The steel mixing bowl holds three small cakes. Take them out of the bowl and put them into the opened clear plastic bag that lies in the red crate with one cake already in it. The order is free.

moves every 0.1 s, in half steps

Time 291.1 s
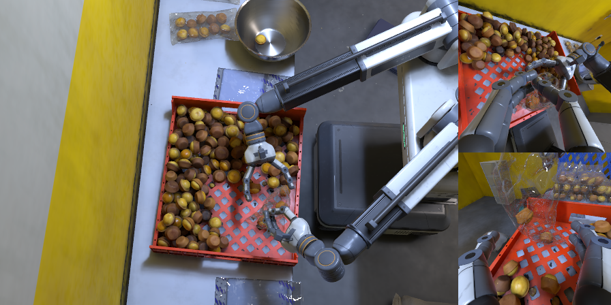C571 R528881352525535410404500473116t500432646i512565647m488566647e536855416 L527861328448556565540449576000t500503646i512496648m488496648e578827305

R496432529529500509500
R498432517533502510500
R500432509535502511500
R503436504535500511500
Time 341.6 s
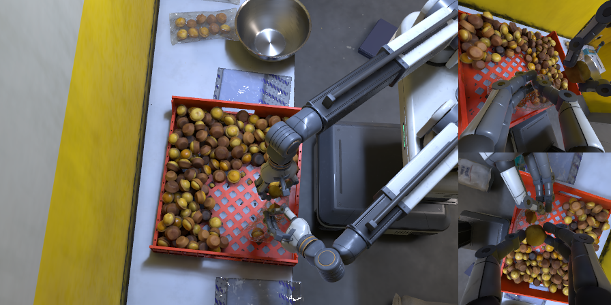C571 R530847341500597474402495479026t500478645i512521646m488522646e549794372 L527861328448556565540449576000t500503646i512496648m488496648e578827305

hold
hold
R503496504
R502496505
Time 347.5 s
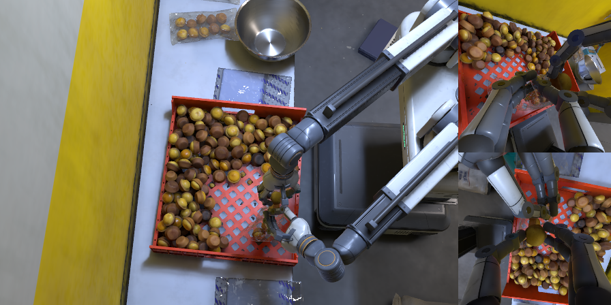C571 R532854338501597478401498488026t500478645i512521646m488522646e550799368 L527861328448556565540449576000t500503646i512496648m488496648e578827305

Rt500494500i500506500m500506500
Rt500491500i500509500m500508500
Rm500507500
hold
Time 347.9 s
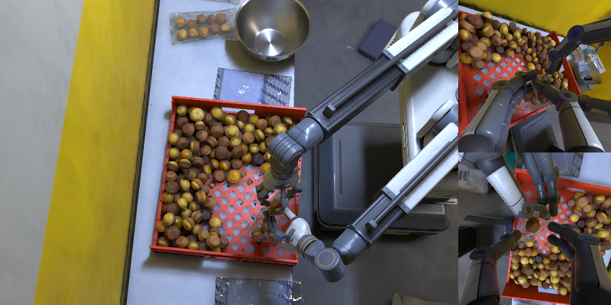C571 R532854338501597478401498488043t500469645i512530647m488529646e550799368 L527861328448556565540449576000t500503646i512496648m488496648e578827305

hold
hold
hold
hold
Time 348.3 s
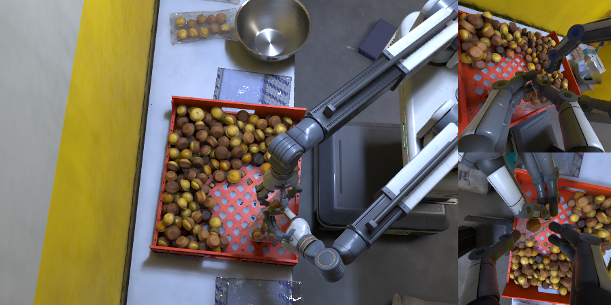C571 R532854338501597478401498488044t500469645i512531647m488531646e550799368 L527861328448556565540449576000t500503646i512496648m488496648e578827305

hold
hold
hold
hold
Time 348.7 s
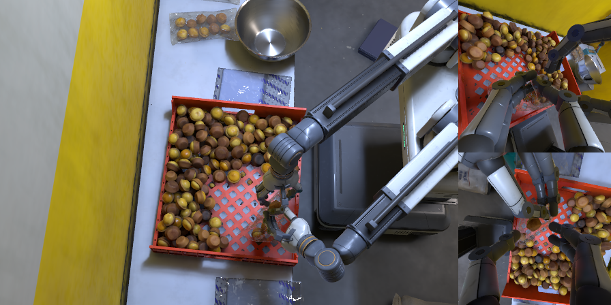C571 R532854338501597478401498488044t500469645i512531647m488531646e550799368 L527861328448556565540449576000t500503646i512496648m488496648e578827305

hold
hold
hold
hold
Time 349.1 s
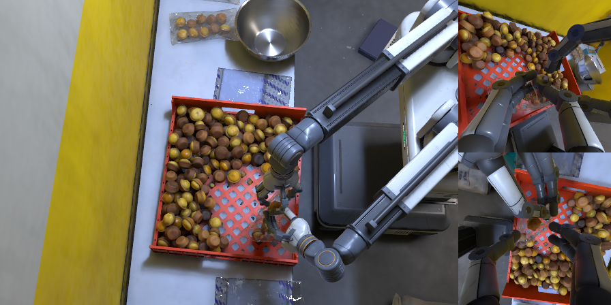C571 R532854338501597478401498488044t500469645i512531647m488531646e550799368 L527861328448556565540449576000t500503646i512496648m488496648e578827305

hold
hold
hold
hold
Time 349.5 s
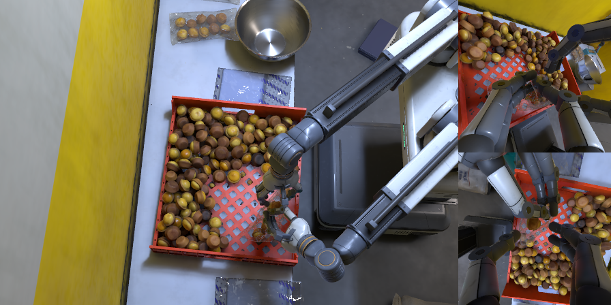C571 R532854338501597478401498488044t500469645i512531647m488531646e550799368 L527861328448556565540449576000t500503646i512496648m488496648e578827305

hold
hold
hold
hold
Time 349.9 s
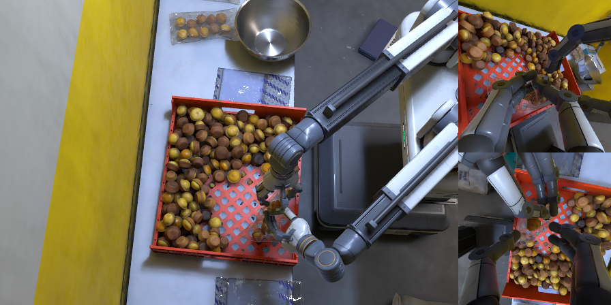C571 R532854338501597478401498488044t500469645i512531647m488531646e550799368 L527861328448556565540449576000t500503646i512496648m488496648e578827305

R496484516497500501500
R490472533494500499500
R487476552481500497500
R486492565471500494500
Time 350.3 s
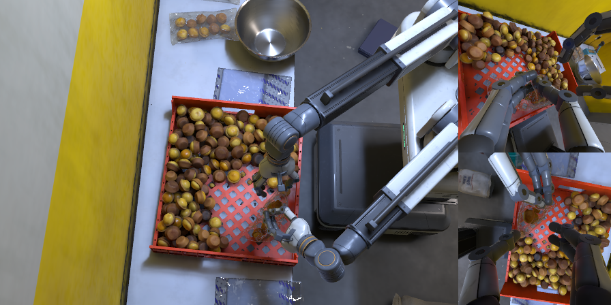C571 R529850345502595469401498489045t500469645i512531647m488531646e548797376 L527861328448556565540449576000t500503646i512496648m488496648e578827305

R487504572465500493500
R487514572463500494500
R491522570461500493500
R493526566461500493500
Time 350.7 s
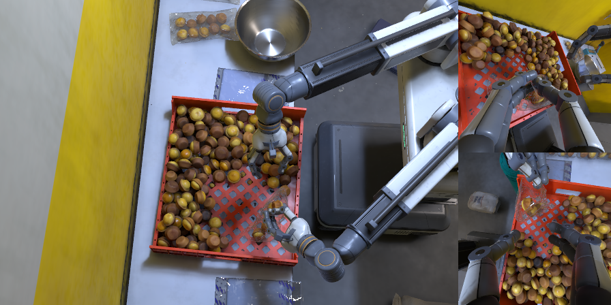C571 R527853358506585447401500489045t500469645i512531647m488531646e545806401 L527861328448556565540449576000t500503646i512496648m488496648e578827305

R494532563463500492500
R497538562463500492500
R498542560461500493500
R501544559463500494500
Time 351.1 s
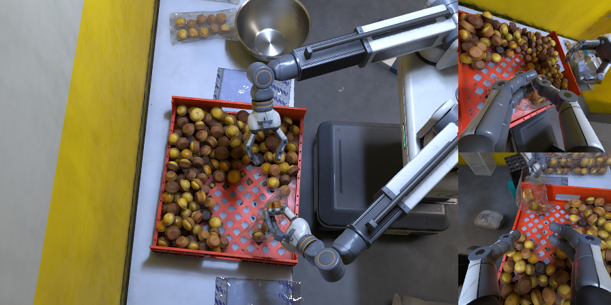C571 R526862372510564424401502488045t500469645i512531647m488531646e544822423 L527861328448556565540449576000t500503646i512496648m488496648e578827305

R500544556463500492500
R500544552465500493500
R500536543471498496500
R501526532479498496500
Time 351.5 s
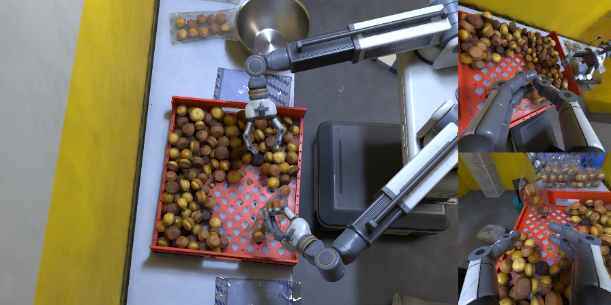C571 R525869381513545412401503487045t500469645i512531647m488531646e543839439 L527861328448556565540449576000t500503646i512496648m488496648e578827305

R501512519490500497500
hold
R504498502500500500500
hold
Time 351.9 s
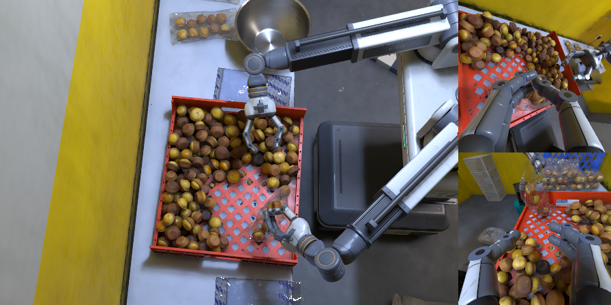C571 R526871383513541410401504487045t500469645i512531647m488531646e542843442 L527861328448556565540449576000t500503646i512496648m488496648e578827305

hold
hold
hold
hold
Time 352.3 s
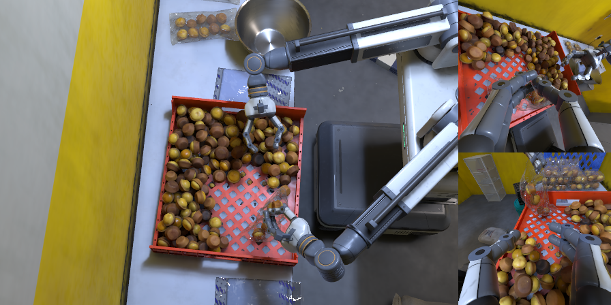C571 R526871383513541410401504487045t500469645i512531647m488531646e542843442 L527861328448556565540449576000t500503646i512496648m488496648e578827305

R501498498
hold
R503498499
hold
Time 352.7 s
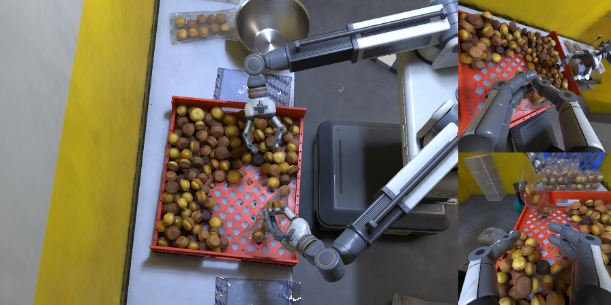C571 R526871382513541410401504487045t500469645i512531647m488531646e542843442 L527861328448556565540449576000t500503646i512496648m488496648e578827305

hold
hold
hold
hold
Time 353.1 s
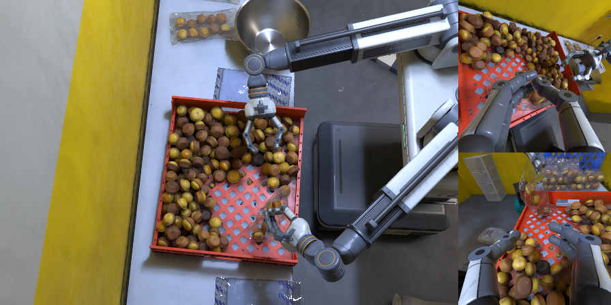C571 R526871382513541410401504487045t500469645i512531647m488531646e542843442 L527861328448556565540449576000t500503646i512496648m488496648e578827305

hold
hold
hold
hold
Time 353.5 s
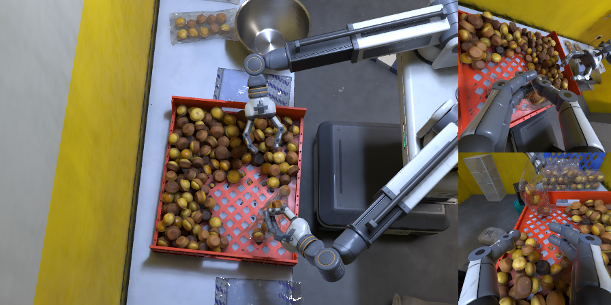C571 R526871382513541410401504487045t500469645i512531647m488531646e542843442 L527861328448556565540449576000t500503646i512496648m488496648e578827305

hold
hold
hold
hold
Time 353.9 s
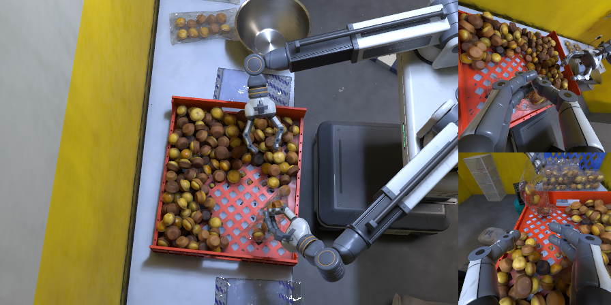C571 R526871382513541410401504487045t500469645i512531647m488531646e542843442 L527861328448556565540449576000t500503646i512496648m488496648e578827305

hold
hold
hold
hold
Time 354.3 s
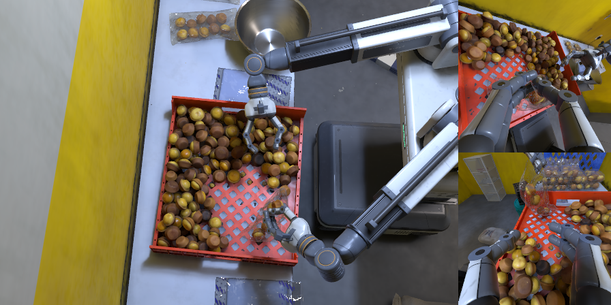C571 R526871382513541410401504487045t500469645i512531647m488531646e542843442 L527861328448556565540449576000t500503646i512496648m488496648e578827305

hold
hold
hold
hold
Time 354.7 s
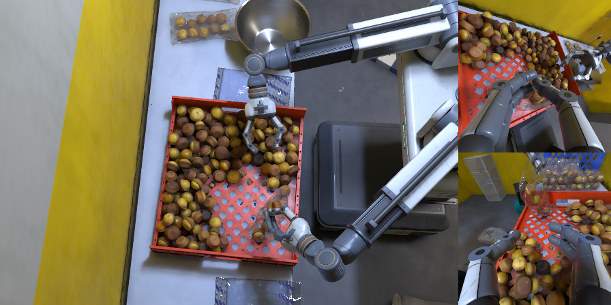C571 R526871382513541410401504487045t500469645i512531647m488531646e542843442 L527861328448556565540449576000t500503646i512496648m488496648e578827305

hold
hold
hold
hold
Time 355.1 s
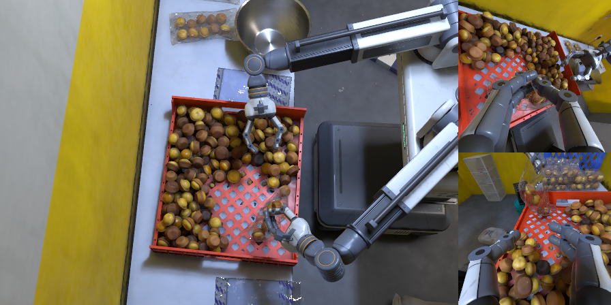C571 R526871382513541410401504487045t500469645i512531647m488531646e542843442 L527861328448556565540449576000t500503646i512496648m488496648e578827305

hold
hold
hold
hold
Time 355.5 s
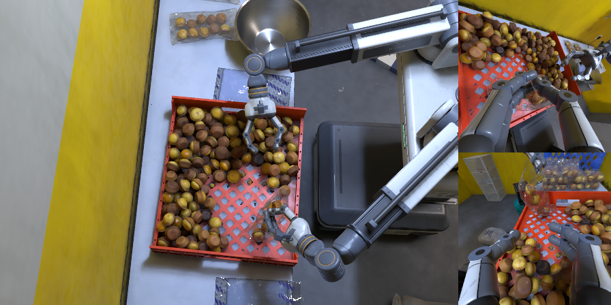C571 R526871382513541410401504487045t500469645i512531647m488531646e542843442 L527861328448556565540449576000t500503646i512496648m488496648e578827305

hold
hold
hold
hold
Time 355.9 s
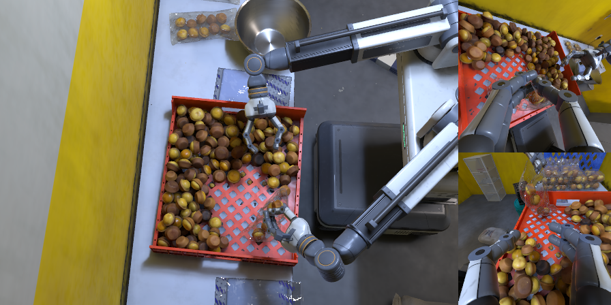C571 R526871382513541410401504487045t500469645i512531647m488531646e542843442 L527861328448556565540449576000t500503646i512496648m488496648e578827305

hold
hold
hold
hold
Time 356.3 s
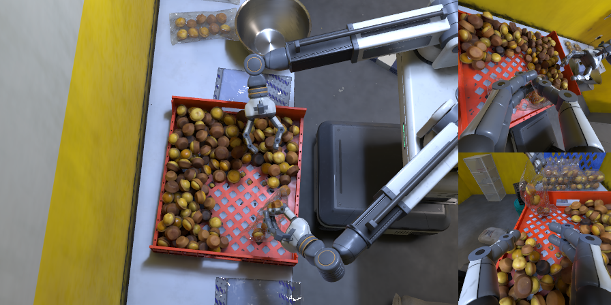C571 R526871382513541410401504487045t500469645i512531647m488531646e542843442 L527861328448556565540449576000t500503646i512496648m488496648e578827305

hold
hold
hold
hold
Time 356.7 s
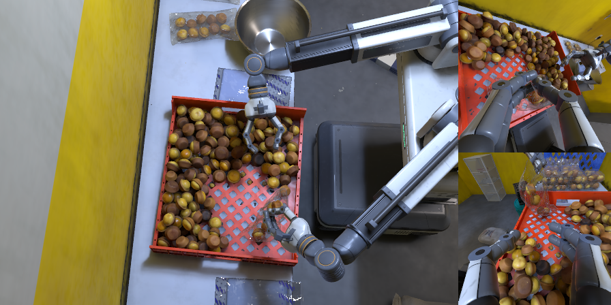C571 R526871382513541410401504487045t500469645i512531647m488531646e542843442 L527861328448556565540449576000t500503646i512496648m488496648e578827305

hold
hold
hold
hold
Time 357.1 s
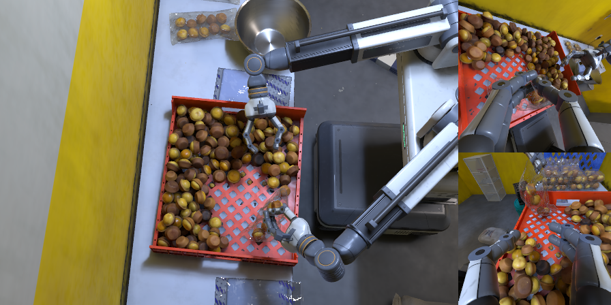C571 R526871382513541410401504487045t500469645i512531647m488531646e542843442 L527861328448556565540449576000t500503646i512496648m488496648e578827305

hold
hold
hold
hold
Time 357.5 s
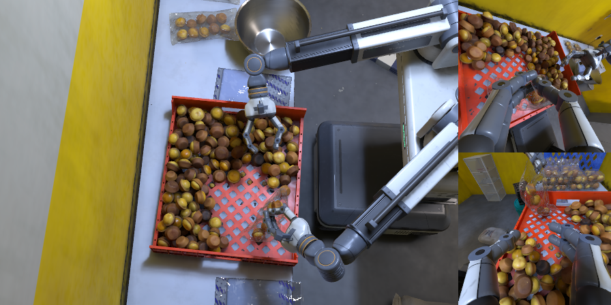C571 R526871382513541410401504487045t500469645i512531647m488531646e542843442 L527861328448556565540449576000t500503646i512496648m488496648e578827305

hold
hold
hold
hold
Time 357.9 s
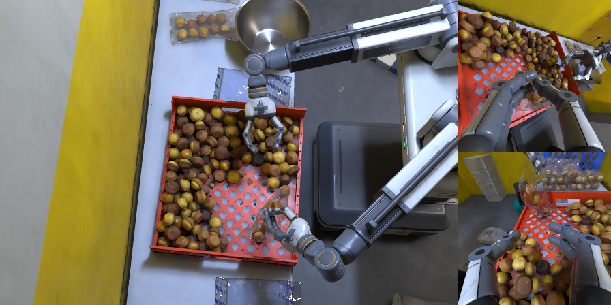C571 R526871382513541410401504487045t500469645i512531647m488531646e542843442 L527861328448556565540449576000t500503646i512496648m488496648e578827305

hold
hold
hold
hold
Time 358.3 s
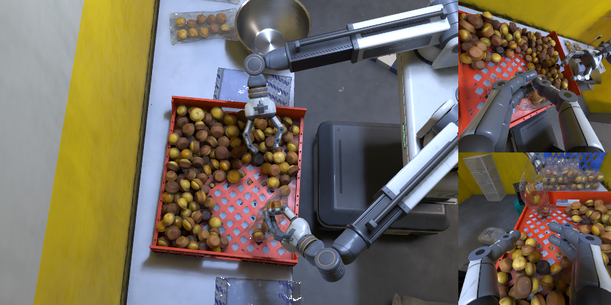C571 R526871382513541410401504487045t500469645i512531647m488531646e542843442 L527861328448556565540449576000t500503646i512496648m488496648e578827305

hold
hold
hold
hold
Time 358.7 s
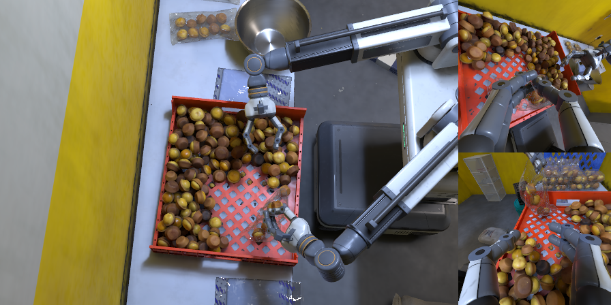C571 R526871382513541410401504487045t500469645i512531647m488531646e542843442 L527861328448556565540449576000t500503646i512496648m488496648e578827305

hold
hold
hold
hold
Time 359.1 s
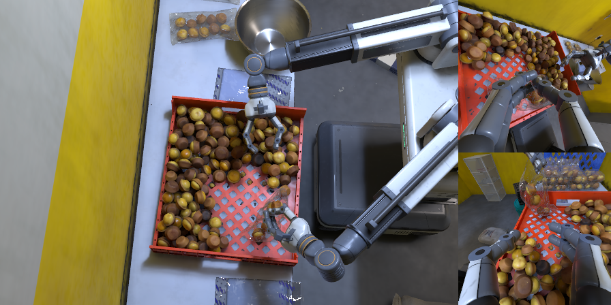C571 R526871382513541410401504487045t500469645i512531647m488531646e542843442 L527861328448556565540449576000t500503646i512496648m488496648e578827305

hold
hold
hold
hold
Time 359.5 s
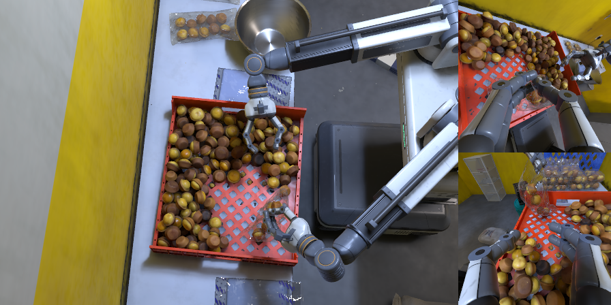C571 R526871382513541410401504487045t500469645i512531647m488531646e542843442 L527861328448556565540449576000t500503646i512496648m488496648e578827305

hold
hold
hold
hold
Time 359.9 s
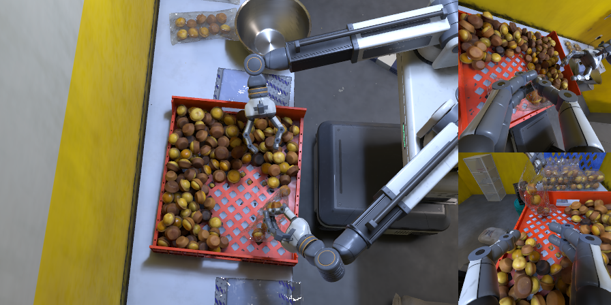C571 R526871382513541410401504487045t500469645i512531647m488531646e542843442 L527861328448556565540449576000t500503646i512496648m488496648e578827305

hold
hold
hold
hold
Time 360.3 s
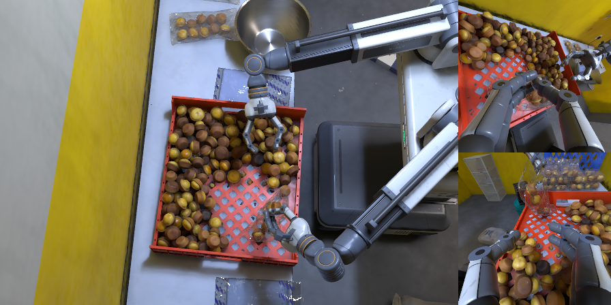C571 R526871382513541410401504487045t500469645i512531647m488531646e542843442 L527861328448556565540449576000t500503646i512496648m488496648e578827305

hold
hold
hold
hold
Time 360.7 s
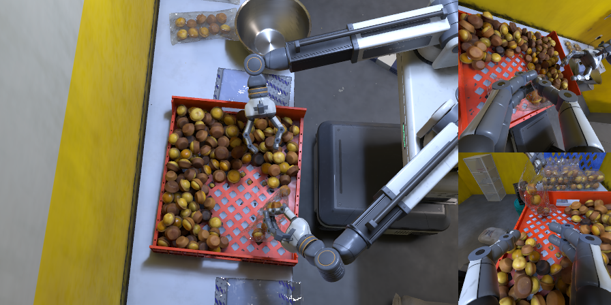C571 R526871382513541410401504487045t500469645i512531647m488531646e542843442 L527861328448556565540449576000t500503646i512496648m488496648e578827305

hold
hold
hold
L498504490505500498500
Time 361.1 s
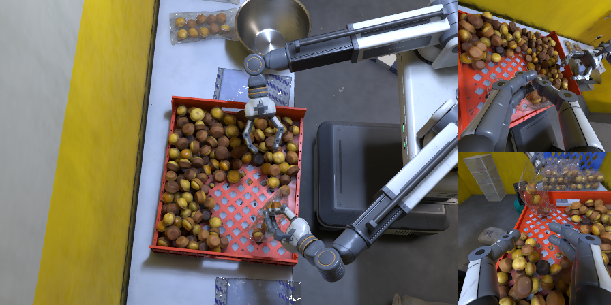C571 R526871382513541410401504487045t500469645i512531647m488531646e542843442 L527861328448556565540449576000t500503646i512496648m488496648e578827305

L493510478511500497500
L487510468517500493500
L485506465520500492500
L484502462521500491500
